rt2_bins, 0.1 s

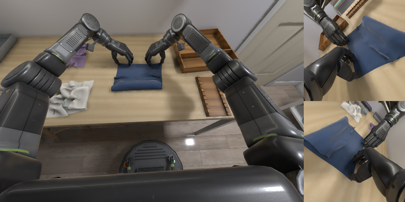R 616 -54 16, 0 2 -100, -5 100 2, 44, tips 15 17 124, 21 76 125, 4 76 125, -12 77 122, -28 78 109. L 625 128 16, 0 -2 -100, 6 100 -2, 44, tips 15 -17 125, 21 -76 125, 4 -76 125, -13 -77 122, -28 -79 109. Base. Head -3 54. Camera 151 -4 475, 44 -3 -90, -5 -100 1

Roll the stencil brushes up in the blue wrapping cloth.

0 128 129 128 128 128 128 166 128 129 128 128 127 128 128 127 128 128 127 128 128 127 128 128 127 128 128 128 128 170 128 127 128 128 129 128 128 129 128 128 129 128 128 129 128 128 128 128 128 128
